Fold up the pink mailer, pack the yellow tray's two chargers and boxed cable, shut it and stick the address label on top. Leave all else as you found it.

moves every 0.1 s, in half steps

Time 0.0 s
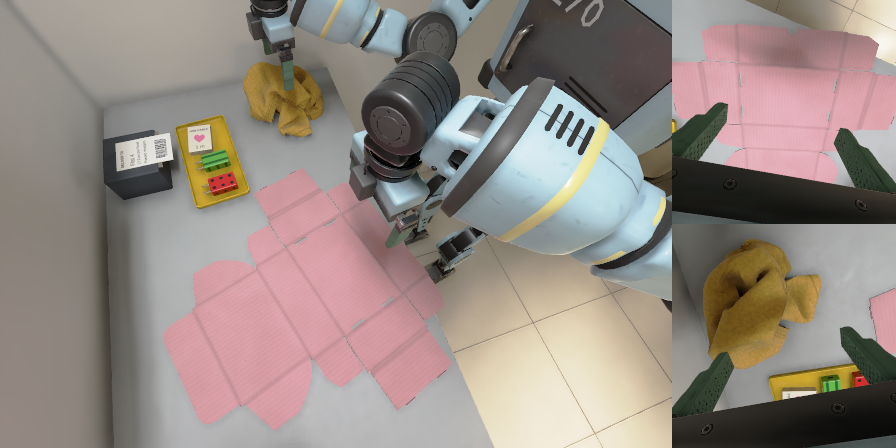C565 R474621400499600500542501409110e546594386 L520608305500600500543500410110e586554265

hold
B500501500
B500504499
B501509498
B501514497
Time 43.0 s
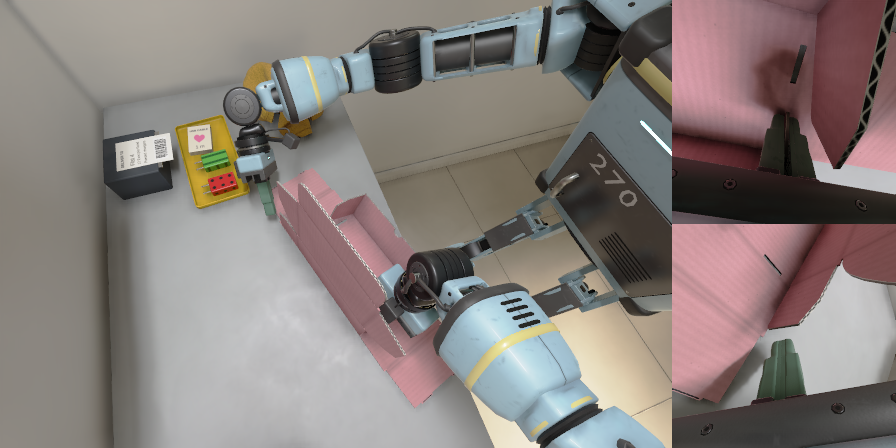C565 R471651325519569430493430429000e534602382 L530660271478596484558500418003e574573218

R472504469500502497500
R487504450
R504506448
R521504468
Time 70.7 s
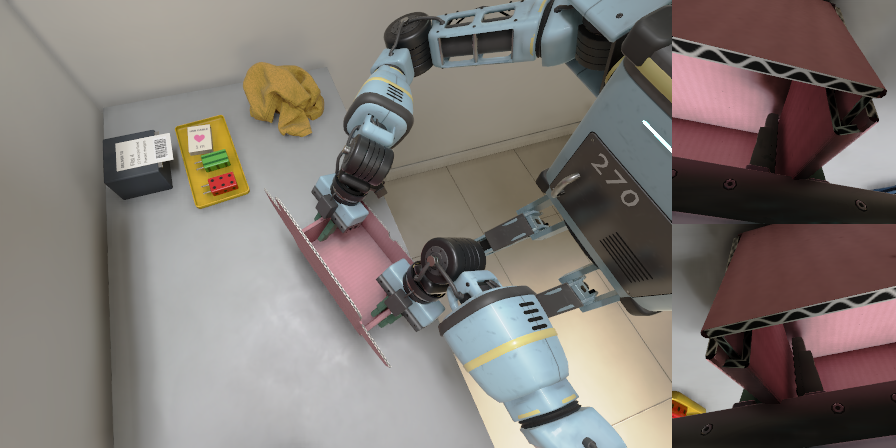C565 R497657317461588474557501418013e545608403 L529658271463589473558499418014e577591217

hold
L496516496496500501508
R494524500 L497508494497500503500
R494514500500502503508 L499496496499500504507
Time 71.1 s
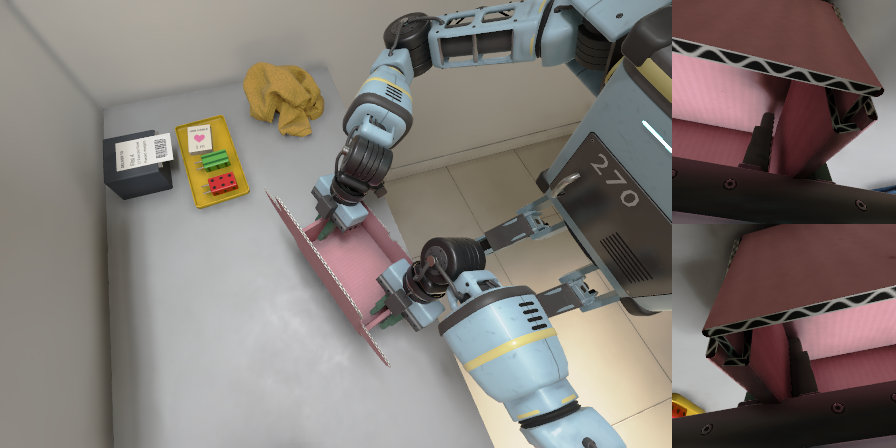C565 R497658317462589474557501418013e544608403 L529658271463589473558499418022e577591216

R493506499 L508466503e497478494
R496492499497500503513 L523434511499500504500e494462494
R507464507496500501500 L531412520e492454497
R521432518 L538412519501500499500e493456496
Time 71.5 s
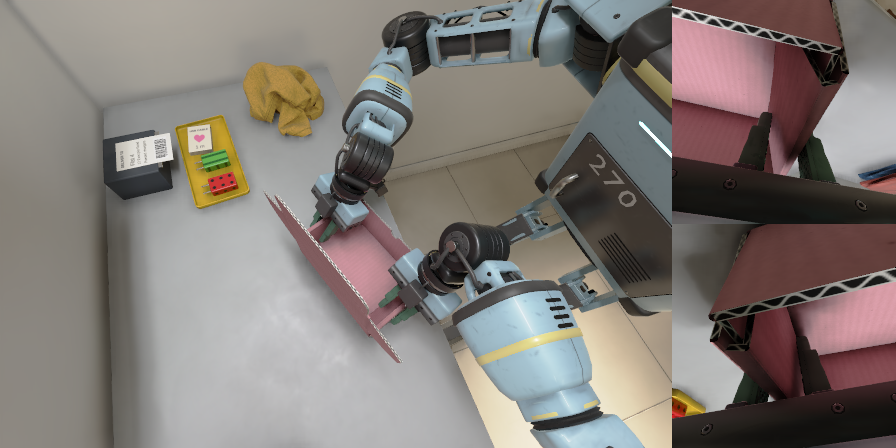C565 R498654317462588473557500418027e544606404 L533646273461588473558500418026e576584215

R530414524 L547418496506500492500e507460473
R532414524 L554428466511500483503e526466444
R524432521 L560440438516498476500e543474418
R515456518 L563452424519498470500e557482407
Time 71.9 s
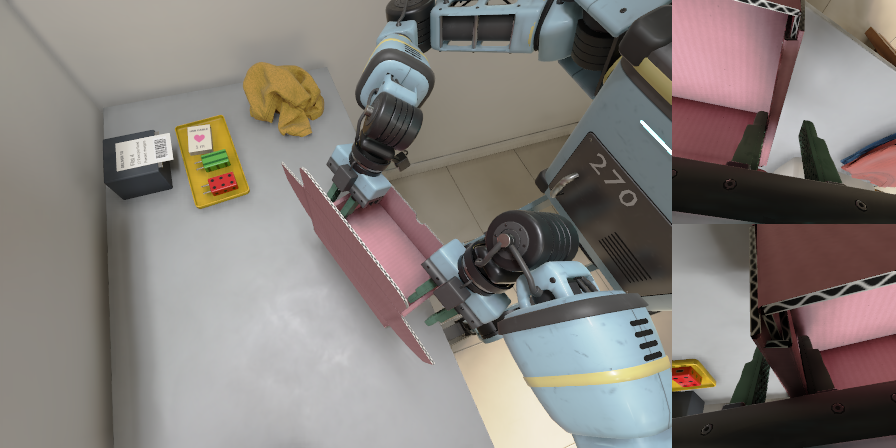C565 R506637320461588472558499418032e544600409 L543629270469593482557503418036e580577205

R496478524 L567460406516498468500e570484403
L568462396511498466490
R497504503500500500491 L491506511496500504500
hold
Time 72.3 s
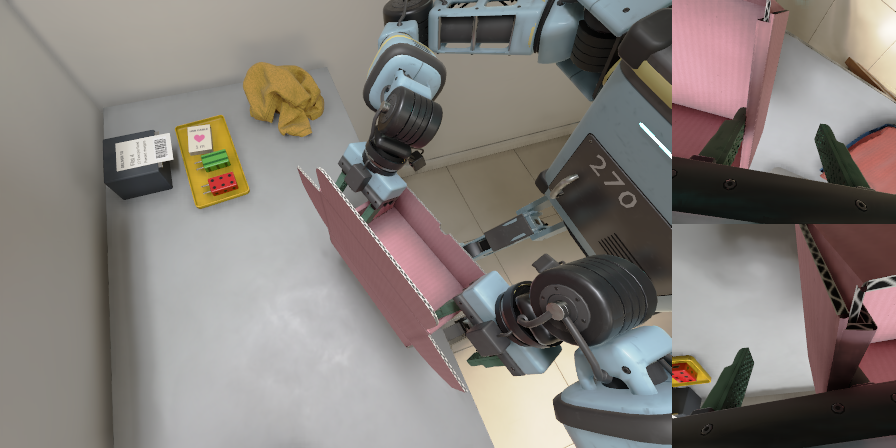C565 R509633316461588473556500417055e542600406 L549623262478597491556505417056e587575196

hold
hold
hold
hold
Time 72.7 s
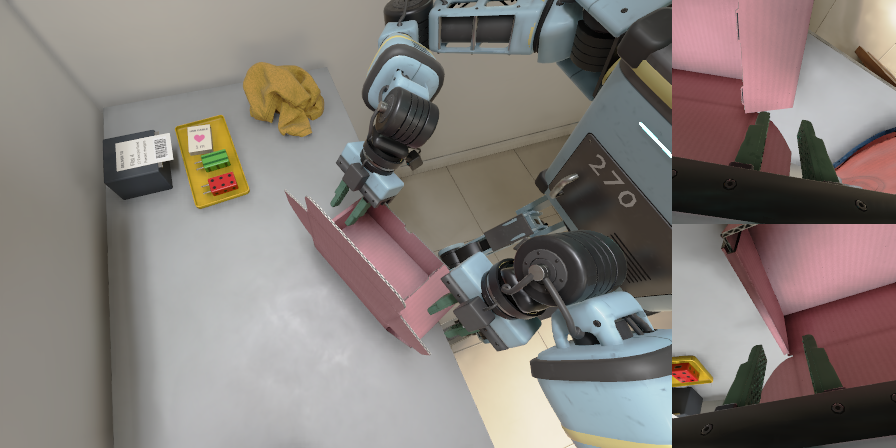C565 R509634317461588472557499418038e543600407 L547624265475596489556505417030e585576199

hold
R496514504500494500496
R494526503503488500488
R490546501503488500500
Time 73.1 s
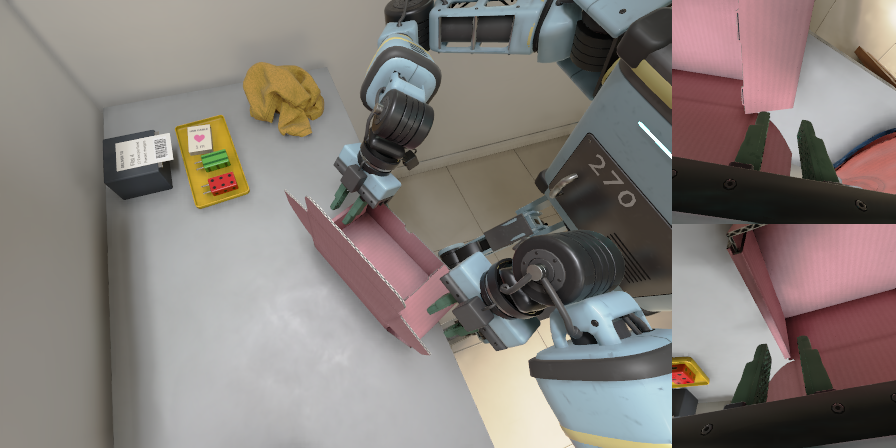C565 R508636318462588471561500421026e544600408 L547624265475596489556505417030e585576199

R487562499500490500493
R490572496500494500500
R493570493500496500497e507520493
R494554494
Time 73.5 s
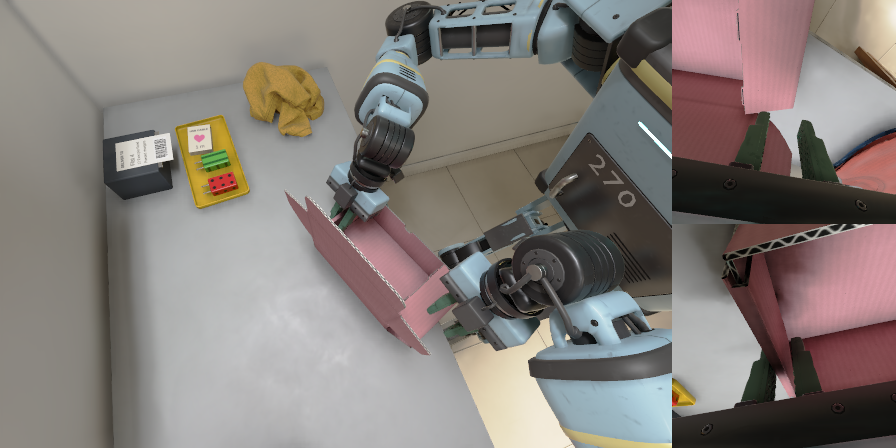C565 R506651317464588469565500424016e546605408 L547624266475596489556505417030e585576199

R494534497
R499518499
R499506499
hold
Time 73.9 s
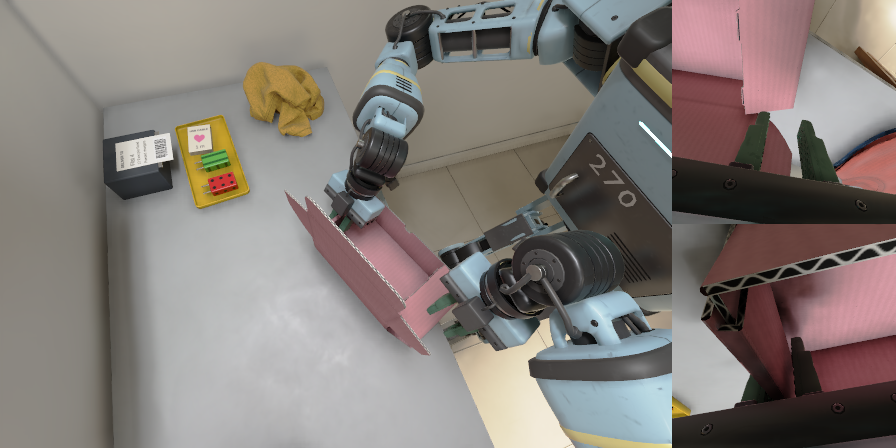C565 R505655317464588469565500424016e546607407 L547625266475596489556505417030e585576199

R500500500500502500493
hold
R501500499500500500500
R501500499500498500497
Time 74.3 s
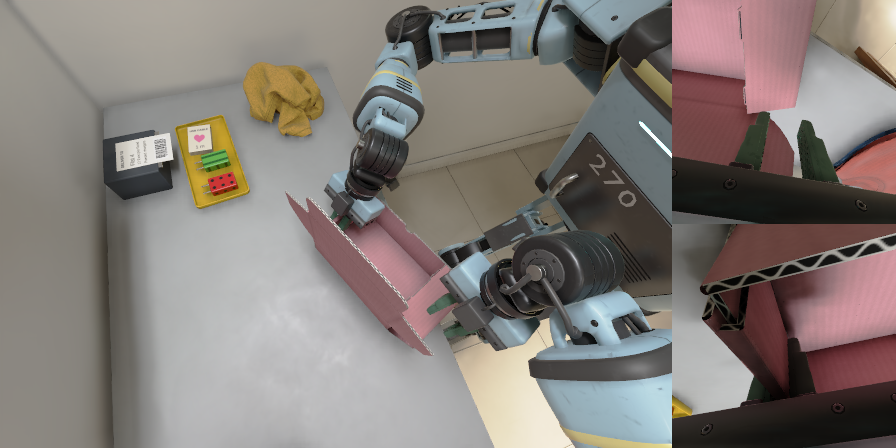C565 R505655317464588470565500424010e546607407 L547625266475596489556505417030e585576199

hold
hold
L500502500501500501505
L496506499506500503500
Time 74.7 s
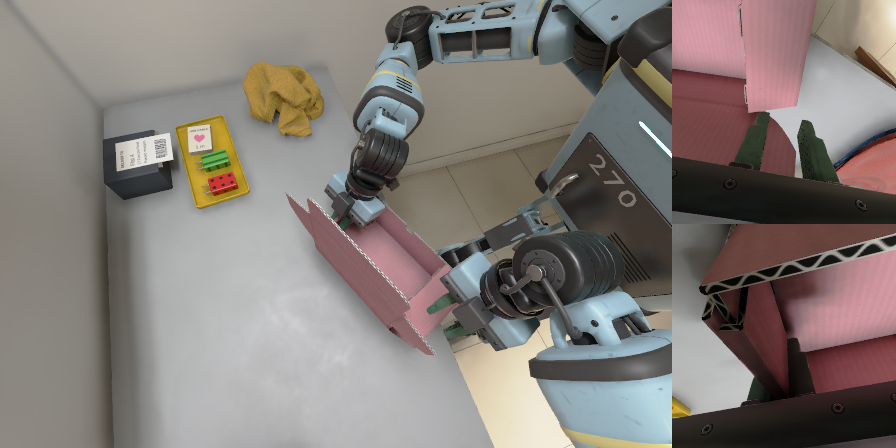C565 R505655317464588470565501424009e546607407 L547625266475596489556505417035e585576199

L492510497510498507511
R494500500500502500500 L484518493517498517500
R490500499500506500500 L480526491523498523512
R483500497500508500500 L477530491527498524500e548536455
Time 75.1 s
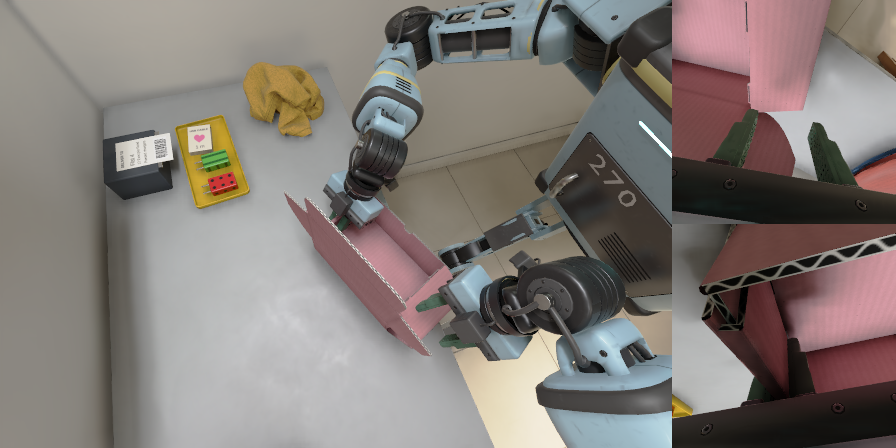C565 R504655317463588470564501423009e546607407 L544628264465594500556520420058e590581193

R477500497500510500500 L476530490528498526511e553538456
R472500497499512499500 L476528490528498526500e555542459
R475500497499510499500 L476528490528496526512e558546465
R479500498500508500500 L476524490527496527500e558542471
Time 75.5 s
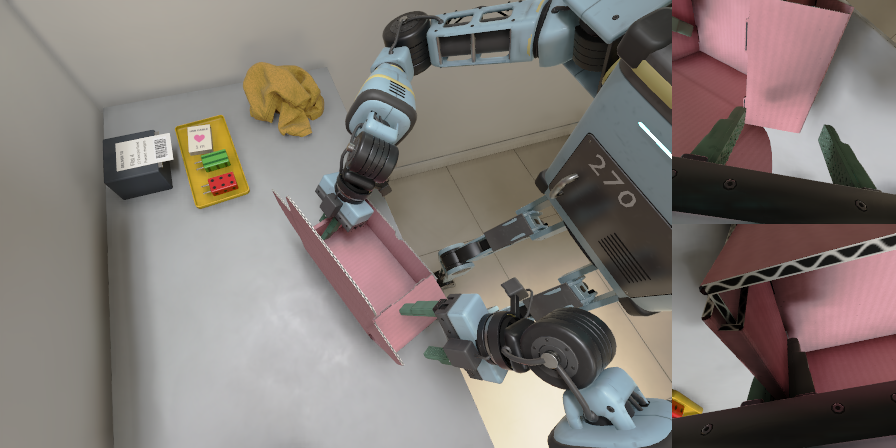C565 R499655316462588472558500419009e545607404 L540634263450585515552543426076e602590184

R487502499500506500504 L479524490525498526504
R496510499 L484520493521500518500
R497516500 L489512494513500513500
R500520500 L494506497506498506500
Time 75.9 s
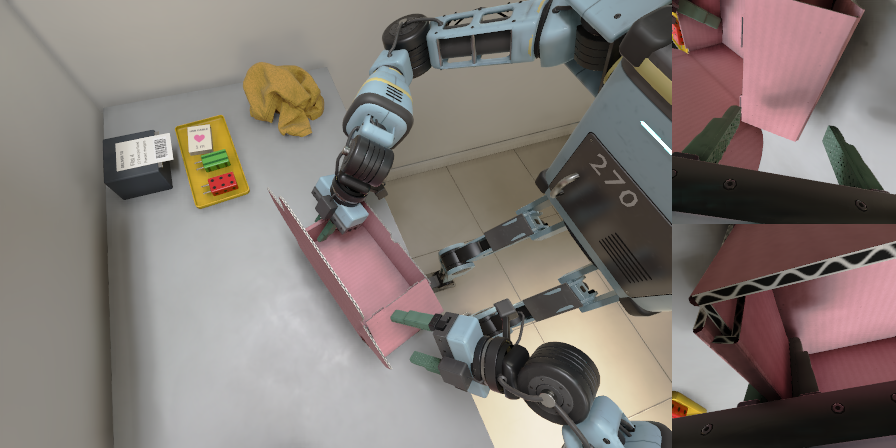C565 R497657316461588474556500417013e545608402 L535639261437572528544564436085e611596180

R500522500
L499500499500500500500
R499520501
R499518501
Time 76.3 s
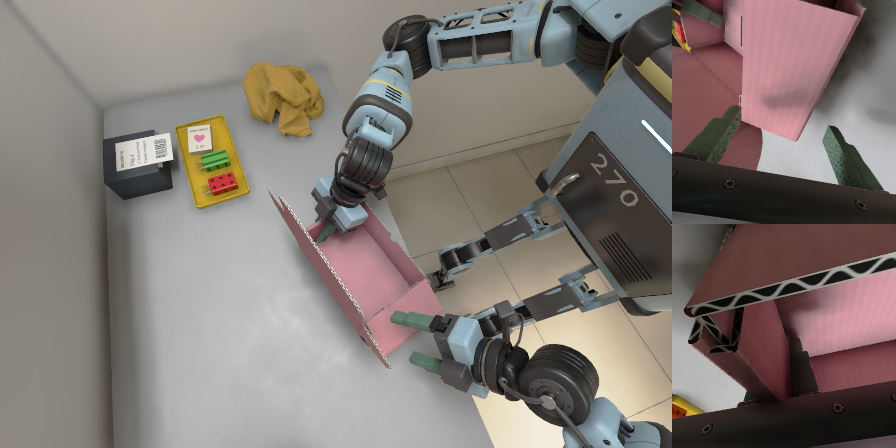C565 R497657316462589474556500417013e545608402 L535639260436571529543564437085e612597180

hold
hold
hold
L496500501
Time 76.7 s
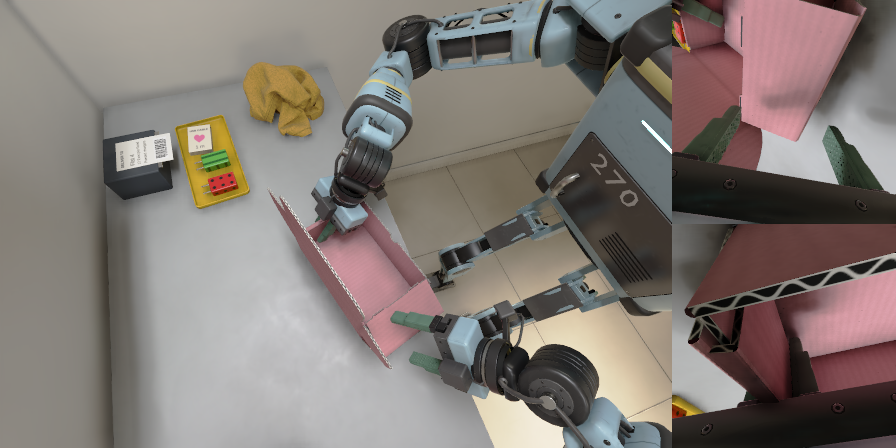C565 R497657316462589474556500417013e544608402 L535639260436571529543564437085e612597180

hold
hold
hold
L489514514500498503500
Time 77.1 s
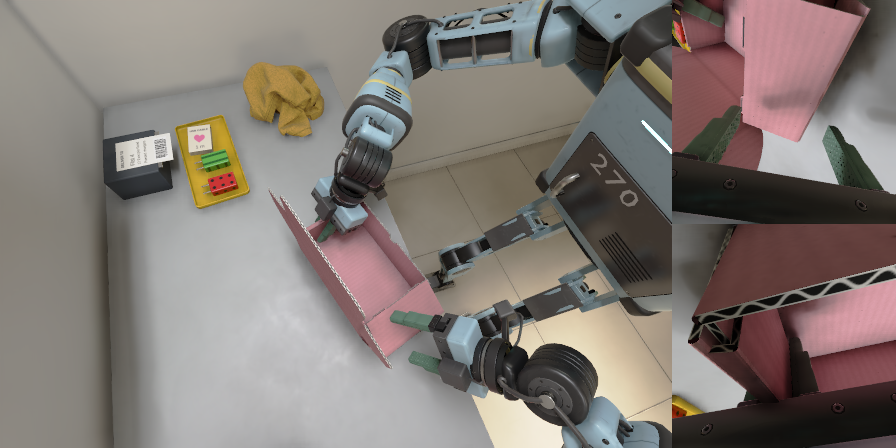C565 R497657316462589474556500417013e544608402 L535639261436571529543564437085e612597180

L479526527500496506500
L476528530500496506500
L474516523499496504491
L480502520497496503500
